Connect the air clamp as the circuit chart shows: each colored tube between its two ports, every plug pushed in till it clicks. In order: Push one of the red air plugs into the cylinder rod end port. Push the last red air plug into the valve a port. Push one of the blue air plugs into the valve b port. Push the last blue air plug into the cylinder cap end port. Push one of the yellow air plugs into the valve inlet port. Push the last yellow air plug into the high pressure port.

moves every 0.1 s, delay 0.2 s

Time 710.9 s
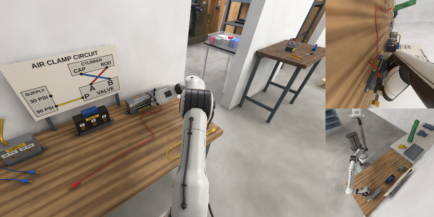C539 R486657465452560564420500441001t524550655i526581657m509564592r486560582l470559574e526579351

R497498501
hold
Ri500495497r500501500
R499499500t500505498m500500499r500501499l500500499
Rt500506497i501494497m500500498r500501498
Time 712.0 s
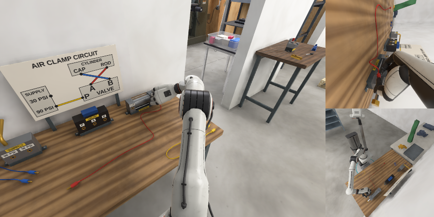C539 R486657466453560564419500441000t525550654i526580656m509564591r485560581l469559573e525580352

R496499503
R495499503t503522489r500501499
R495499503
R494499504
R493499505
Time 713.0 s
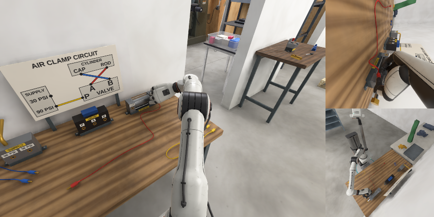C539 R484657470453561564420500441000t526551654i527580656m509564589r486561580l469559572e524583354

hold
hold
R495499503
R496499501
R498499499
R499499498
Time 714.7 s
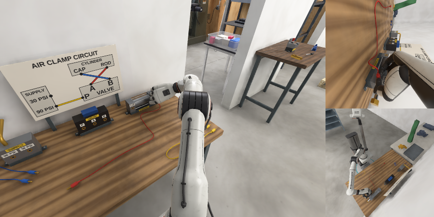C539 R484657468452560564419500441003t525548655i527581657m509564589r486561580l469559572e524581352

R504493493t500492501i499509500m500499506r500497504l501498503
R506486488500499500500t500493500i499508500m500498510r500498504l501496505
R504482478500496500500t500497499m500498511r500497509l501498507
R498481468500492500500t500501499i499501500m500500508l501499504
R487487460500489500500m500500506r500500505l501500503
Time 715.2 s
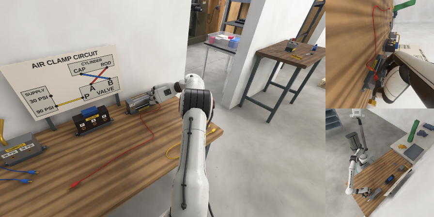C539 R486652463451560563421500439013t525541655i525590657m509561599r486558585l469556577e525576349

R477495456499486500500r500500503l500500502
R471500455499484500500r500500503l500500502
R471500454499484500500r500500503l500500503
R472499454499483500500r500500503
R472499454499482500500l501500502
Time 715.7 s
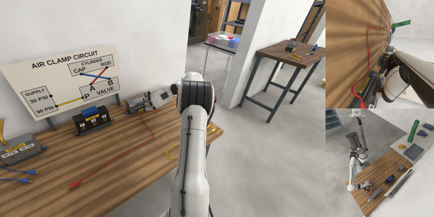C539 R474649440438560550438500422012t525543655i525590657m509561605r486558592l469556582e521565342

R472500455499481500500
R471500455499481500500l501500501
R472500455499481500500
R472500455499480500500
R472500455499480500500
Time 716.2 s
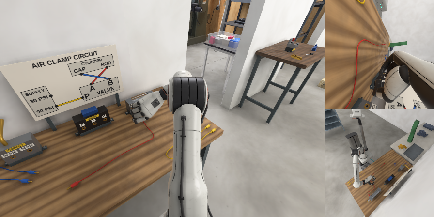C539 R458650415425561527466501406012t525543655i525590657m509561605r486558594l470555584e513560337

R471500455499480500500
R471500455499479500500
R472500455499479500500
R472500455499480500500
R471500455499480500500
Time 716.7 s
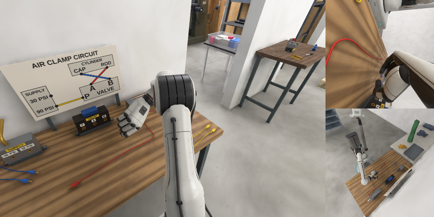C539 R441650387421561496505501400012t525543655i525590657m509561605r486558594l470555584e504557334

R471500455499481500500
R471500455499481500500
R471500454499481500500
R471500455499482500500
R472500455499483500500
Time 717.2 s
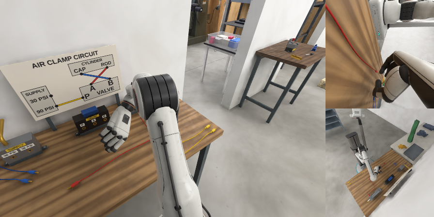C539 R427650364426562472536500407012t525543655i525590657m509561605r486558594l470555584e492556329

R472501455500484500500
R474503458500485500500
R477506463499487500500
R481511470499490500500
R485513475499492501500
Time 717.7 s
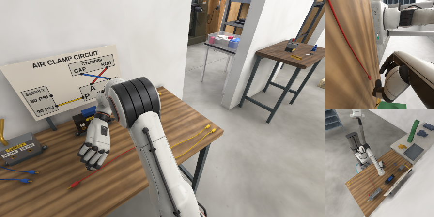C539 R413652341438562453561500420012t525543655i525590657m509561605r486558594l470555584e480556323

R489513481500495501500
R492512486500497500500
R496508491500498500500
R498505495
R500502497
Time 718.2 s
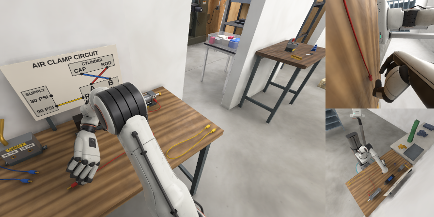C539 R407659331443562446568500427012t525543655i525590657m509561605r486558594l470555584e474558322

hold
R501499500
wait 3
R502499500
hold
R502499500
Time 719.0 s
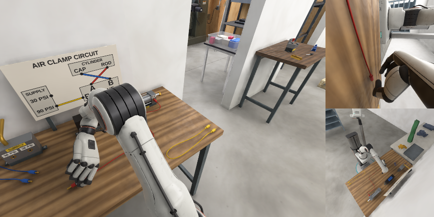C539 R407660331442562447568500427012t525543655i525590657m509561605r486558594l470555584e474558322

hold
hold
R498502498
R494505496500501500500
R492509494
R493512494500501501500
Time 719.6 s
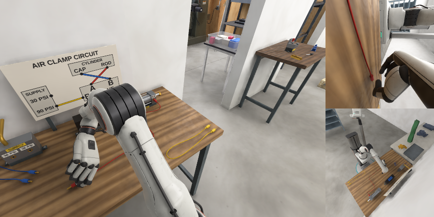C539 R405661330442562447567500426012t525543655i525590657m509561605r486558594l470555584e473559322

R496513496
R500511499500501500500
R501508500
R501505500
hold
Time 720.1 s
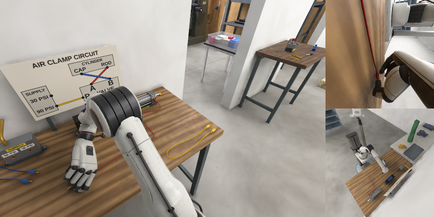C539 R403667329441561447567500425012t525543655i525590657m509561605r486558594l470555584e471562323

hold
hold
R501500499t500505500i500495500
hold
R501500499i500494500
Rt501502500i501494499
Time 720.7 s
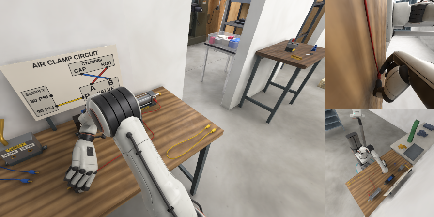C539 R403668329441562448566500425006t524546654i525587657m509561605r486558594l470555584e471562324

Rt501502500
Rt501503500i501494500
Rt500503500i500495500
Rt500499500i500499500
Rt501502499i501498498m499501499r500500498l500500499
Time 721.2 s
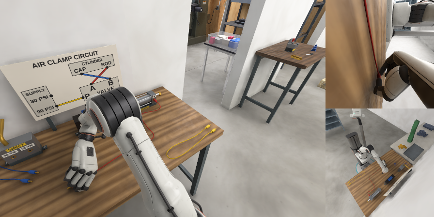C539 R403668329441562448566500425001t524549655i526581657m509561605r486558594l470555584e471562324

Rt501505497i501495496m500500496r500500496l500500496
Rt501507497i501493496m500500495r500500496l501500496
Ri501494497m500500495r500500496l501501496
Rt501507498i501494498m500500495r500500496l501501496
Rm500500496r500500496
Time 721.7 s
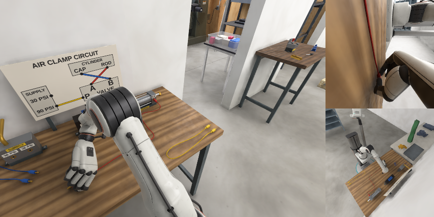C539 R403668329441562448566500425000t524550654i526580656m509562600r486557590l470556580e471562324

R501498500m500500496r500501496l500501497
R501492501i501493497m500500496r499501496l500501497
R501482503500501500500t501505498i501494498m500500496r499501496l500501497
R502470507500509500500t501503499i501497499m500500496r499501496l500501497
R504464513500517501500m500502498l500501498
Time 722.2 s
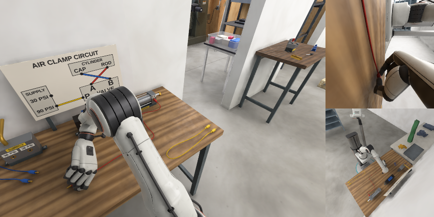C539 R403665329441562448566500425000t524550654i526580656m509562593r486558583l470558575e472561323

R506467522500522501500r500502498
R507475530500525500500t500504498i500496498m500501499r500502499
R508486534499526500500r500502499
R508493535499526501500m500500499l500501500
R508497534500526501500t501505498i501495497
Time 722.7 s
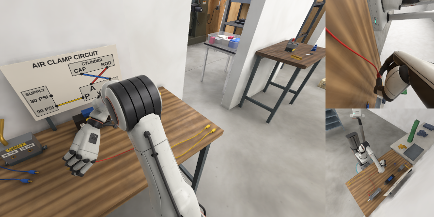C539 R404650344425562476530500405001t524550654i526580657m509563590r486560580l469559573e486550317

R508497533501526500500t501506498i501494497
R508497533501527500500t501507497r500501499
R507497532501527500500i501494497
R506497533501527500500t501508497i501493497
R506497534501527500500
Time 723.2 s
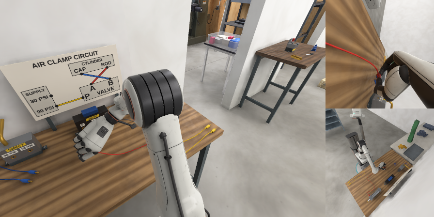C539 R408649367423562519476499403001t524550654i526580656m509564590r486562580l469560573e496545313

R506497534501526500500l501500500
R506497535501526500500
R503497535501525500500
R500498533501522500500
R497498530501519499500
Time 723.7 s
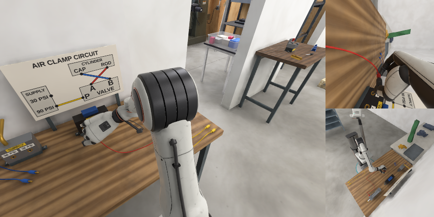C539 R411648388440562551434499425000t524550654i526580657m509564590r486562580l469560572e500542307

R494498527501516499500
R492498522501512500500
R491498518501507500500
R492498512502503500500
R495499506
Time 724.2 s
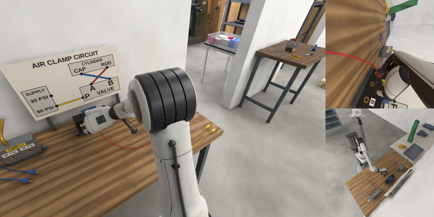C539 R409648402454562563419500442000t524550654i526580657m509564590r486562580l469560572e498542308

R498499502501500501500
Rt501505498i501495498m500501499
Rt501503499i501496499
Rm500500501r500499501l501499501
Rm500499503
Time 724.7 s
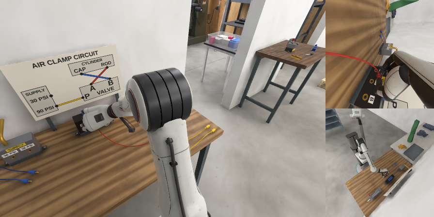C539 R408648403454561564419500442001t524550655i526580657m509564589r486562580l469560573e497543309

Rr500499502l501499502
hold
hold
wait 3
R500503500
R500508501
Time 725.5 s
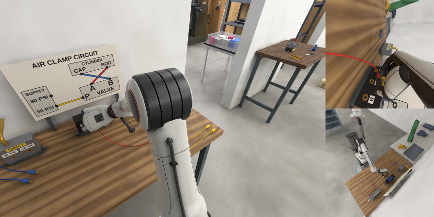C539 R408648403454561564419500442001t525550655i526580657m509563592r486560582l470558574e497543309

R499513502499500500500
R499515503499499499500
R499514503
R499511503499499500500
R499505502
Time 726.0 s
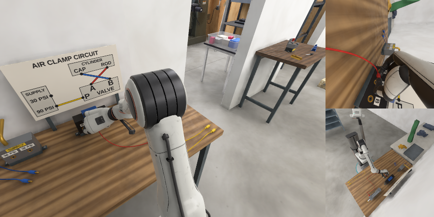C539 R407655405454562563419500441001t525550655i526580657m509563592r486560582l470558574e495546314

R499502502500500500500
hold
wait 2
R501499500
R500499501
R500499502
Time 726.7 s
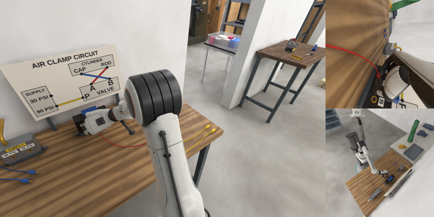C539 R406657406454563562420500441001t525550655i526580657m509563592r486560582l470558574e494547316

R499499502
R499499502
R498499502
R498499503
R499499503
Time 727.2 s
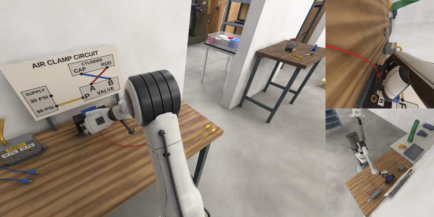C539 R405657407454563562420500441001t525550655i526580657m509563592r486560582l470558574e493548317

R499499502
Rt500504498i500496497m500500501
Rt500505498i501495497m500500499r499500499l500500499
Rt500506498r499500498
Ri501494497m500500498r500501498l500501498
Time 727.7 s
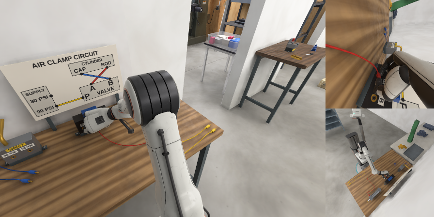C539 R404657408454563562420500441001t525549655i526580656m509563592r486560582l470558574e493548318

Rt501512495i502489494m499500500r500501500l501500500
R500498501t502519491i503483490m500500501r500500501
R499498502t502522489i504480488m500501500r499500500
R498499502t502523489m500500499r500500499l500501499
R497499503r500501498
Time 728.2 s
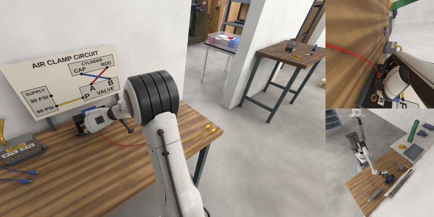C539 R404657409454563562420500441000t525550655i526579656m509564591r486561581l469558574e493548318

R497499504t502523488m500500499
R497499504
R496499504
R496499505
R495499506
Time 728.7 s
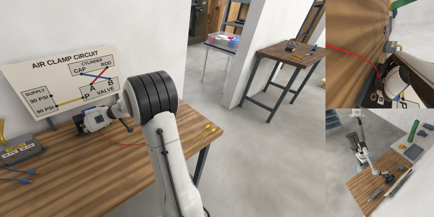C539 R403657410454563562419499441000t526550655i526579656m509564590r486561580l469560572e492549319

R494499507
R494499508
R495499507
hold
hold
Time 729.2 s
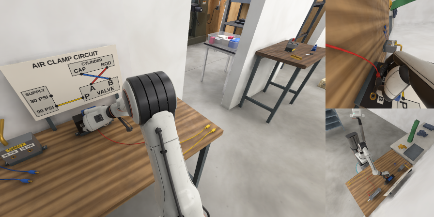C539 R402657412454563562420499441000t526550654i526579656m509564590r486561580l469560572e491550321

R497499504
R498499502
R499499500
R501499499
R502499497
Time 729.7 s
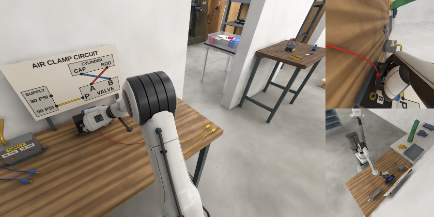C539 R402657411454563563419499441000t526550655i526579656m509564590r486561580l469560572e492549320

R503499496
hold
R502499496
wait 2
Rt502511494i502489494
R501499497t501500500i500499500
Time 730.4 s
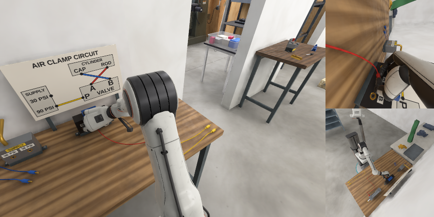C539 R403657411454563563419499441000t524550655i526579657m509564590r486561580l469560572e492549319

Rt500499500i500501500
R502499497t500498500i500502500
Rt500498499i500502499
R502499497t501498499i500503499
R504494494t500493500i499509500m500499506r500497504l501497503
R506487491500501500500t500495500m500498510r500496505l500498504
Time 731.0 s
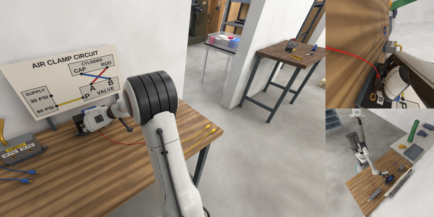C539 R403657410454563562420500441004t524547655i526582656m509564590r486561580l469560572e493549319

R506482484500507500500m500498511r500497509l501497508
R502481479501514500500m500500508r500499507
R496486476501519500500t500501500m500500505r500500506l501500503
R491492478501521500500m500500503l501500502
R491496482501518500500m500500502r500500503l500500503
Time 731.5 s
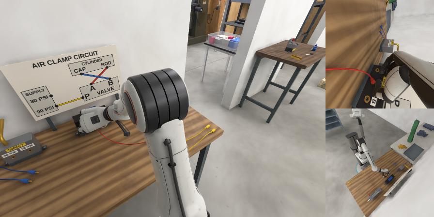C539 R404649401468562572408499460012t524543655i525590657m509562604r486557591l470556581e496541305

R494498486501513499500r500500503
R496498490501510500500l500500502
R496498492501509500500
R496498492501509500500
R495498492501508500500
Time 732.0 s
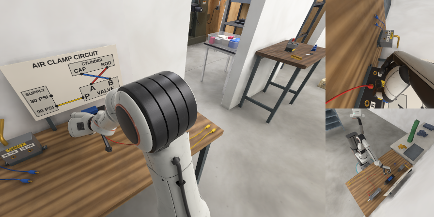C539 R402648396485562577402500481011t524543655i525590657m509562605r486557594l469556584e496539295

R496498492501508500500
R496499493501508500500
R496499493501507500500
R497498494500507500500
R497498494500508500500
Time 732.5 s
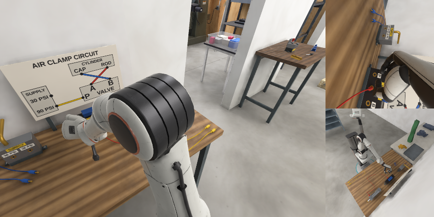C539 R400648392497561579400500496011t524543655i525590657m509562605r486557594l469556584e494538293

R497498494501508500500
R496498493501509500500
R496498492501510500500
R495499492501511500500
R495499492501511500500
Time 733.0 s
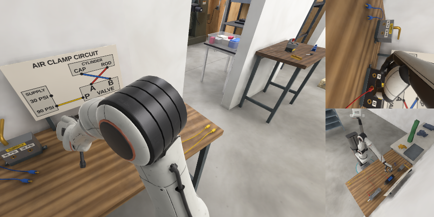C539 R398647388511561579401500514011t524543655i525590657m509562605r486557594l469556584e491539291

R495498491501512499500
R493497489501515500500
R491498487501518500500
R489497485501522499500
R488497483501525499500
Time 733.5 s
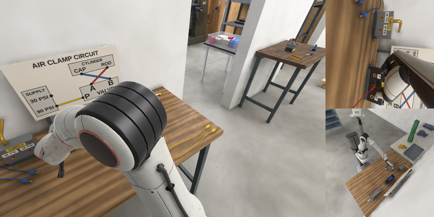C539 R395646383530560574407499538011t524543655i525590657m509562605r486557594l469556584e482541290

R487497481501525499500
R487497481502525498500
R488497482502525498500
R488497483501523499500
R489496485501520499500
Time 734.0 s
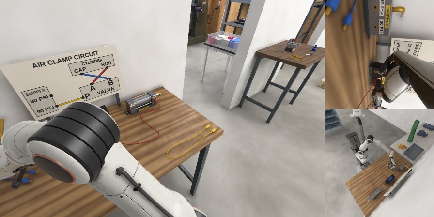C539 R390645372561559553434500575011t524543655i525590657m509562605r486557594l469556584e462552290

R490497486501517498500
R492498488501514498500
R493497490501511499500
R495497493501509500500
R497498496501506500500
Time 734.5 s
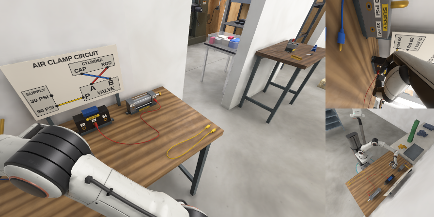C539 R385644363575558533460501591011t524543655i525590657m509562605r486557594l469556584e448565291

R499498498
R501498499500501499500
hold
hold
hold
